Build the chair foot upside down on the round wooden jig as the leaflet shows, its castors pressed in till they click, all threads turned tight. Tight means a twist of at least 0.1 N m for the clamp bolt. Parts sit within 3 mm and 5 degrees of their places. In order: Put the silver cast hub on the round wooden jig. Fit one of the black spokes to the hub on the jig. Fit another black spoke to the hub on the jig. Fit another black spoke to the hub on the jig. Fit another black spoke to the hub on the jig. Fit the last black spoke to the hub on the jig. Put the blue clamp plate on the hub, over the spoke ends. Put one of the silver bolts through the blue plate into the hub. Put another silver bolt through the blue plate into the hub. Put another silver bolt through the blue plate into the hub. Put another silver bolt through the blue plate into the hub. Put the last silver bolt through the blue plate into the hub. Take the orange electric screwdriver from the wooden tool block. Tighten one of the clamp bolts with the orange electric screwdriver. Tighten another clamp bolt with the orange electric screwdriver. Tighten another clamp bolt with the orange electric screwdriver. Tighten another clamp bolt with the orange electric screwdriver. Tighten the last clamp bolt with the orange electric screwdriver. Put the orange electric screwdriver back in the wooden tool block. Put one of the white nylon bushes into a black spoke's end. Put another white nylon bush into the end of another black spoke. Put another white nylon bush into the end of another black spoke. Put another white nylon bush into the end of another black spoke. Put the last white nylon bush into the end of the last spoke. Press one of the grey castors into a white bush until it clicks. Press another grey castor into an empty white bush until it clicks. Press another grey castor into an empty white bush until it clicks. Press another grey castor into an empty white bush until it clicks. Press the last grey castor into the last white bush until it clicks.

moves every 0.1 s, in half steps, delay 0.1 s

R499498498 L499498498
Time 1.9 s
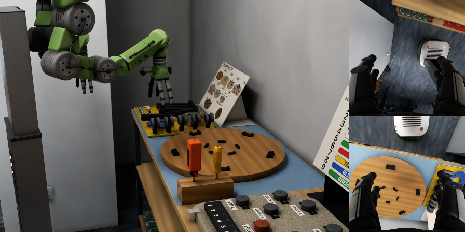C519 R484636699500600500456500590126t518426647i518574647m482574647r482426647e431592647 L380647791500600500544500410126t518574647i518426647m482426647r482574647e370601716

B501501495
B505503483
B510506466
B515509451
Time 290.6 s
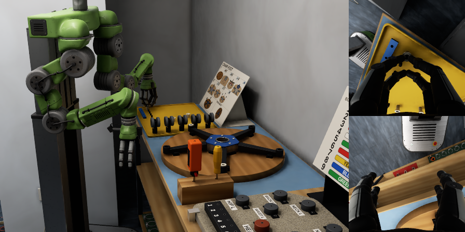C519 R454687657500600499514501599126t518426647i518574647m482574647r482426647e380647661 L458689856503600494572502570005t518509647i518488648m482494646r482504646e431642788

L501468498
L505458497
L524452496
L547452494
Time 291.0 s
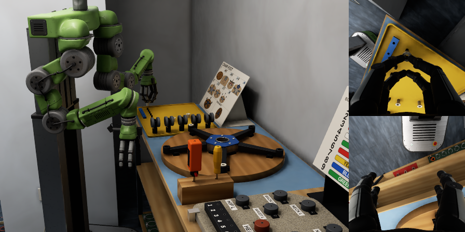C519 R454687657500600499514501599126t518426647i518574647m482574647r482426647e380647661 L459683856503600494571502570005t518509647i518488648m482494646r482504646e431639789

L574454486
L595460475
L609464462
L614470451
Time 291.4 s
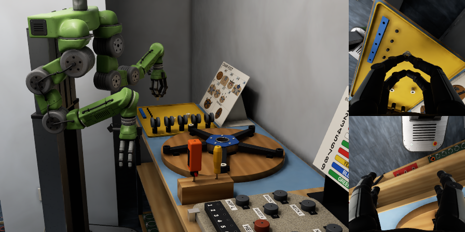C519 R454687657500600499514501599126t518426647i518574647m482574647r482426647e380647661 L476674852503600494572502570005t518509647i518488648m482494646r482504646e437631790

L614474443
L610478436501500498500
L605480424
L598484416
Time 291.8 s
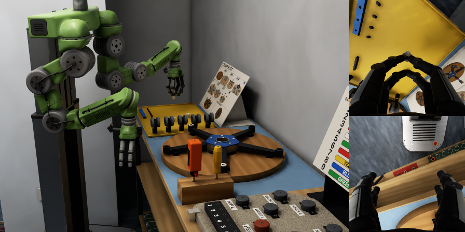C519 R454687657500600499514501599126t518426647i518574647m482574647r482426647e380647661 L501669839503600494572502570005t518509647i518488648m482494646r482504646e447626788

L592486410
L587488405
L580488399
L575490394
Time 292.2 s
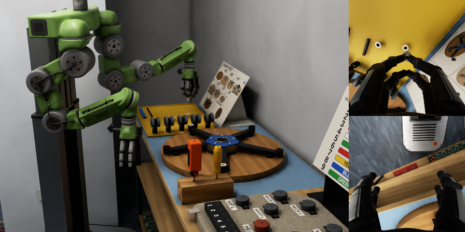C519 R454687657500600499514501599126t518426647i518574647m482574647r482426647e380647661 L520666819503600494572502570005t518509647i518488648m482494646r482504646e455623782

L566490389
L555492384
L546494380
L538496378
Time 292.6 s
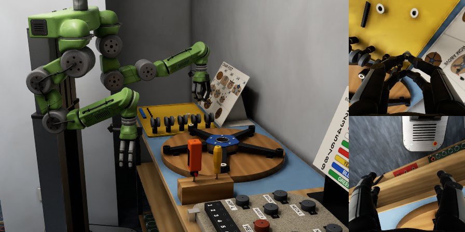C519 R454687657500600499514501599126t518426647i518574647m482574647r482426647e380647661 L534665794503600495572502570005t518509647i518488648m482494646r482504646e461621773

L533496374501500498500
L525496372e510502453
L515498372e506504454
L505498371e500504454
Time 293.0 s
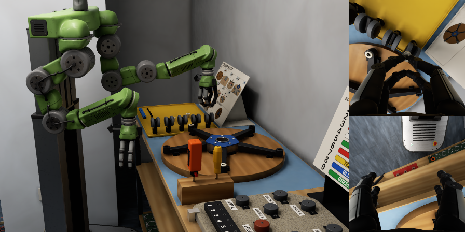C519 R454687657500600499514501599126t518426647i518574647m482574647r482426647e380647661 L540664767504600496572500570005t518509647i518488648m482494646r482504646e463620763

L495498370e496504453
Re500498500 L484500370498502499500e494514453
L478500372e489512454
L471502375e486504457
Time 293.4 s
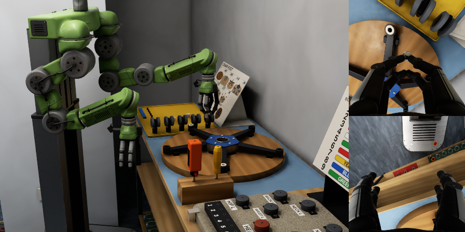C519 R454687657500600499514501599126t518426647i518574647m482574647r482426647e380647661 L539664739504600495572500569005t518509647i518488648m482494646r482504646e463622753

Re500498500 L460502376e483510456
Re500496500 L451504378e480514458
L442504383
L434504390
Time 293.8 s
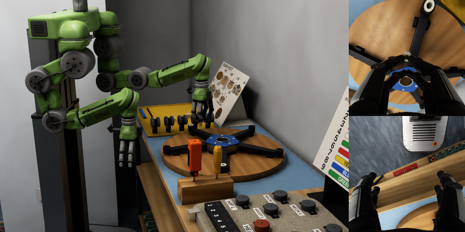C519 R454687657500600500514500599126t518426647i518574647m482574647r482426647e380647661 L529665712504600495572500569005t518509647i518488648m482494646r482504646e459624743

L424508395
L419508400
L412508409
L410512419500500500500
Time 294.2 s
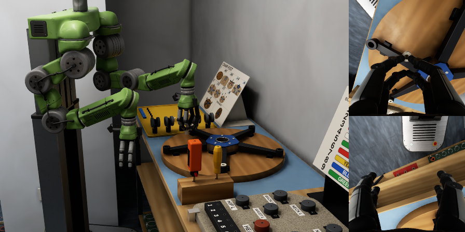C519 R454687657500600500514500599126t518426647i518574647m482574647r482426647e380646661 L513667690505600495572500569005t518509647i518488648m482494646r482504646e451624737

L418514435
L430516453
L450524470
L469528486
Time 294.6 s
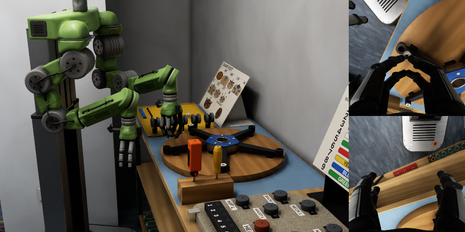C519 R454687657500600500514500599126t518426647i518574647m482574647r482426647e380646661 L496670677505600496572499570005t518509647i518488648m482494646r482504646e442626734

L486518496
L496506501
hold
hold
hold
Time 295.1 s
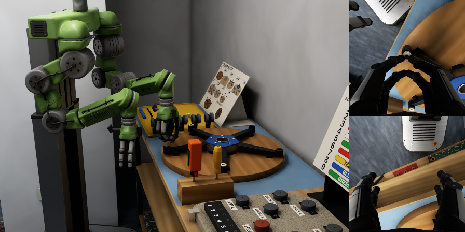C519 R454687657500600500514500599126t518426647i518574647m482574647r482426647e380646661 L493674676505600495572500569005t518509647i518488648m482494646r482504646e440628735

hold
hold
L499498504
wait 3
L501500504493500504500
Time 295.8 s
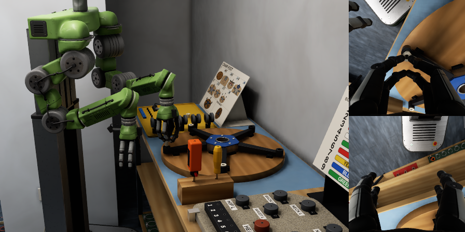C519 R454687657500600500514500599126t518426647i518574647m482574647r482426647e380646661 L493673676505600495572500569005t518509647i518488648m482494646r482504646e440628735

L500500506488500507500e501510513
L501500504490500506500
hold
hold
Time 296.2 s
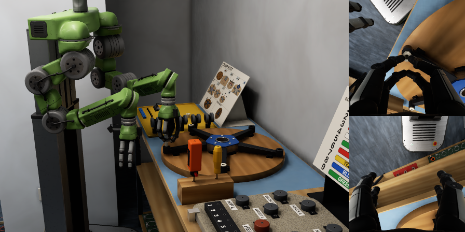C519 R454687657500600500514500599126t518426647i518574647m482574647r482426647e380647661 L494674676501599489572507569005t518509647i518488648m482494646r482504646e441629737

hold
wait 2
L499502502
L499506502
Le500520500
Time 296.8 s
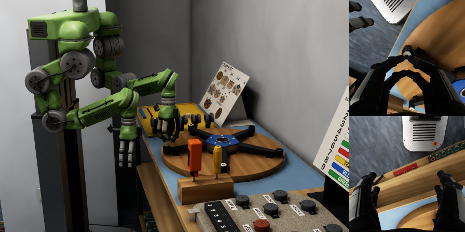C519 R454687657500600500514500599126t518426647i518574647m482574647r482426647e380647661 L494674676501599489572507569005t518509647i518488648m482494646r482504646e441629737

Le500518500
hold
hold
hold
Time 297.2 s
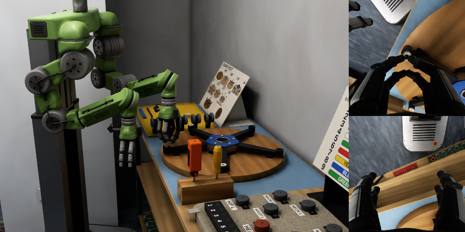C519 R454687657500600500514500599126t518426647i518574647m482574647r482426647e380647661 L494675676501599489572507569005t518509647i518488648m482494646r482504646e441631736

L498502501
L498508501501500498500
L498510501
L498508501
L499508502
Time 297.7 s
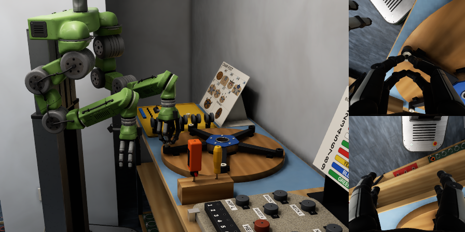C519 R454687657500600500514500599126t518426647i518574647m482574647r482426647e380647661 L494676676502599490572506569005t518509647i518488648m482494646r482504646e440632737

L499508502
L499508502
L498506501
hold
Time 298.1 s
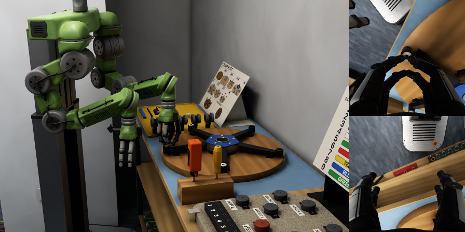C519 R454687657500600500514500599126t518426647i518574647m482574647r482426647e380647661 L494678676502599490572506569005t518509647i518488648m482494646r482504646e440633737

hold
Lt500485492m500517491
Lt500492495i500517491m500509494r500491494
Lt500504498i500501496m500495499r500506499
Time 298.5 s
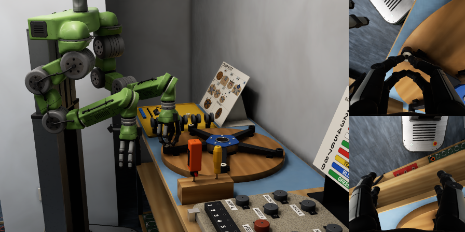C519 R454687657500600500514500599126t518426647i518574647m482574647r482426647e380647661 L494678676502599490572506569005t518509647i518488648m482494646r482504646e440633737

L499496502t500513500i500491498m500485501r500517501
L499484502t500514501i500488500m500484502r500517502
L499472502t500510501i500489501
L498478501t500503500i500495500
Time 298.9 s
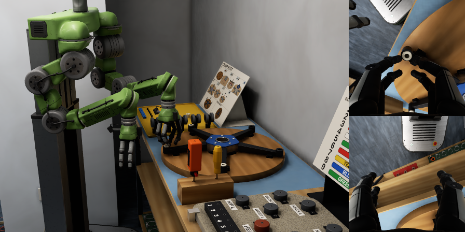C519 R454687657500600500514500599126t518426647i518574647m482574647r482426647e380647661 L494676676502599490572506569026t518522647i518480646m482480646r482519647e440632737

Li500499500
hold
hold
L513490514
Re500498500 L528480528e516506502
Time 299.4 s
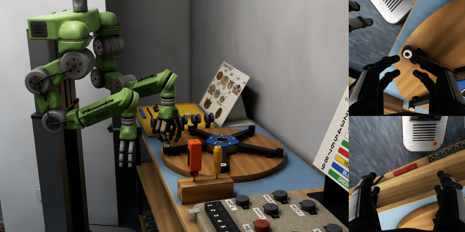C519 R454687657500600500514500599126t518426647i518574647m482574647r482426647e380647661 L494675676502599490572506569030t518523647i518477647m482477647r482522647e441631737

Re500496500 L543478542e524516504
Re500496500 L555482558e529518508
L565484575e531506514
L570488589500500500500e531496523
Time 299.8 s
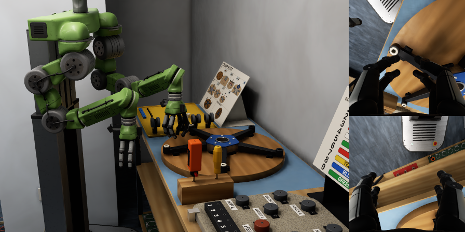C519 R454687657500600500514500599126t518426647i518574647m482574647r482426647e380646661 L503671685502599489572506569030t518523647i518477647m482477647r482522647e445633737

L569488601e530492527
L563490605e527492530
L556492610
L551492613
